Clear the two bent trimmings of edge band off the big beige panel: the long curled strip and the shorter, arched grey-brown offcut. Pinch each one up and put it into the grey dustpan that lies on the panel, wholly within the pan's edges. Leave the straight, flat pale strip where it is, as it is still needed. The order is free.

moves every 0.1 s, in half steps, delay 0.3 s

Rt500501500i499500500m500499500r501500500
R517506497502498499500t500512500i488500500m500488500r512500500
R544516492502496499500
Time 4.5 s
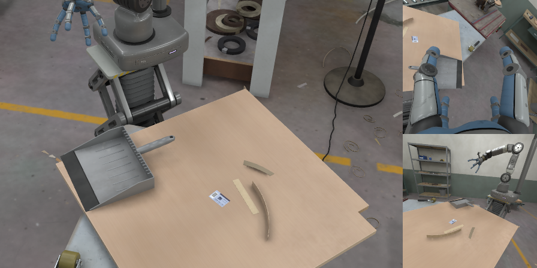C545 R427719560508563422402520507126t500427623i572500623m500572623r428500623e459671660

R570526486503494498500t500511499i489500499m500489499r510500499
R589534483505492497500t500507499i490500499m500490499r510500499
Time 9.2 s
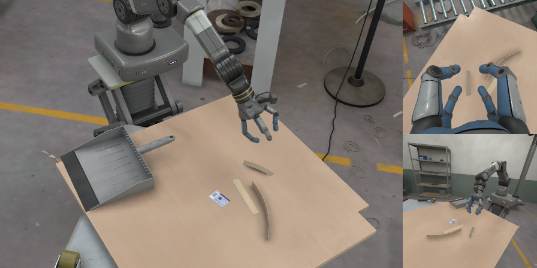C545 R560784536553580470416543466049t500469623i531500623m500531623r469500623e490717604

R498538501e500542500
R498538501e499542498
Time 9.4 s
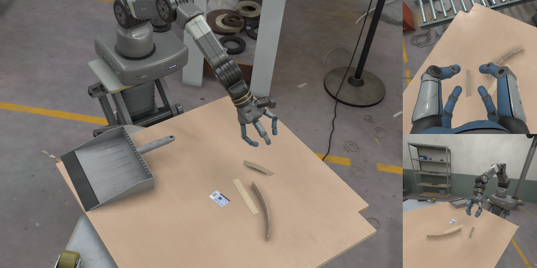C545 R559789536553580470416543466049t500469623i531500623m500531623r469500623e490721604

R498536501e500542500
R497536502e500542500
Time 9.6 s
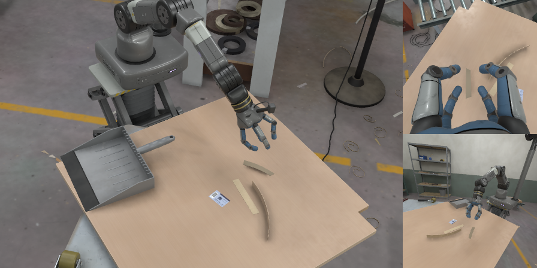C545 R559795536553580470416543466049t500469623i531500623m500531623r469500623e490728604

R496538500e500544500
R497540499e499546498
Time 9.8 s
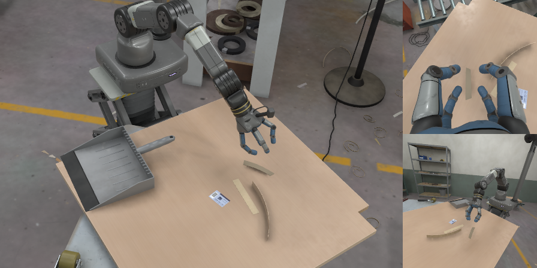C545 R560798536553580470416543466049t500469623i531500623m500531623r469500623e490730604

R498534501e500542500
R498520501e498532501
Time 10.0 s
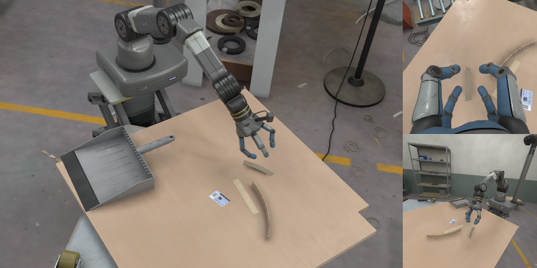C545 R560802536553580470416543466049t500469623i531500623m500531623r469500623e490735605

R498506501
hold
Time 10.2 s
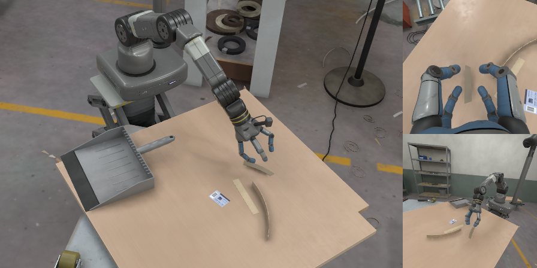C545 R559807536553580470416543466049t500469623i531500623m500531623r469500623e490739604

hold
hold
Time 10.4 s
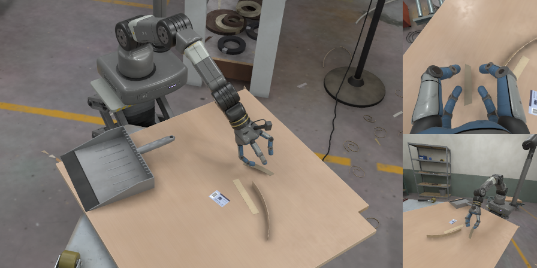C545 R560810536553580470416543466049t500469623i531500623m500531623r469500623e489744605

hold
R506522499
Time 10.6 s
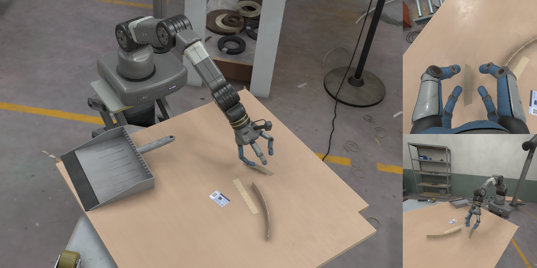C545 R560809536553579470416543466049t500469623i531500623m500531623r469500623e489743605

R513542499
R512544500499498498500
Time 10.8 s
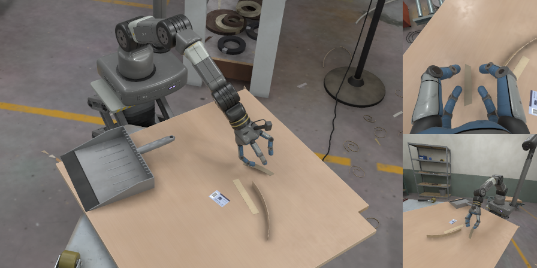C545 R560810536553580470416543466049t500469623i531500623m500531623r469500623e489743605

R504532500
R498516501
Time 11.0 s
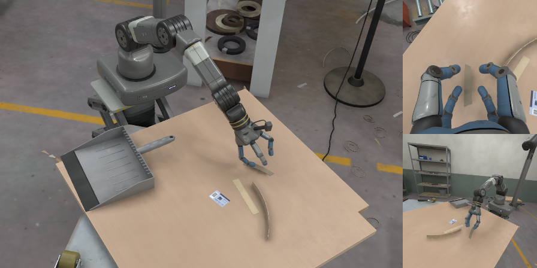C545 R560811536553580470416543466049t500469623i531500623m500531623r469500623e490744604

hold
R498502501
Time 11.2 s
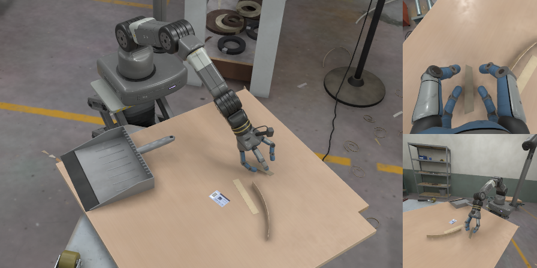C545 R562817536553579470417543466049t500469623i531500623m500531623r469500623e491747603

R498502501
Rt500505500i494500500m500495500r505500500
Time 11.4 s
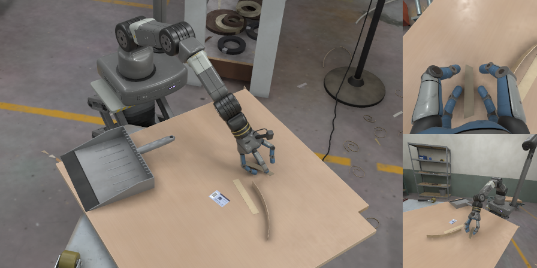C545 R562818536554579470417543465048t500469623i531500623m500530623r470500623e492748603

R497504502t500511500i488500500m500489500r511500500
R495506503t500511500i488500500m500489500r511500500
R495506503t500502500i497500499m500498500r503500500
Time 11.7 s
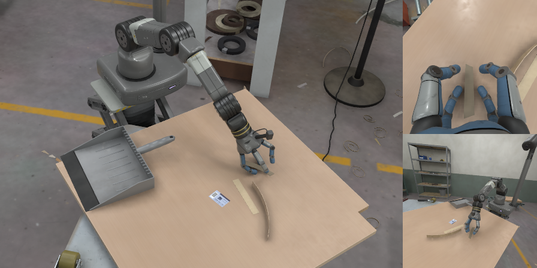C545 R562818536554579470417543465048t500469623i531500623m500530623r470500623e492749603

R495506503t500506498i491500496m500492497r508500497
R495506503t500509496i487500494m500488494r513500494
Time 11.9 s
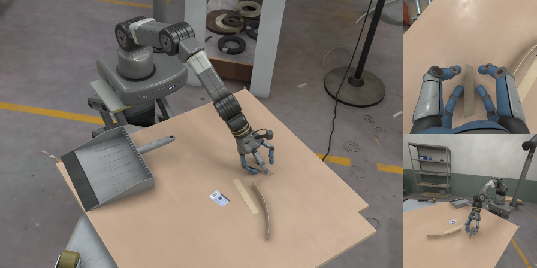C545 R562819536554579470417543465040t500473623i527500623m500526623r474500623e492749603

R495506503t500511495i485500493m500485493r515500493
R497506502i490500495m500487494r513500494
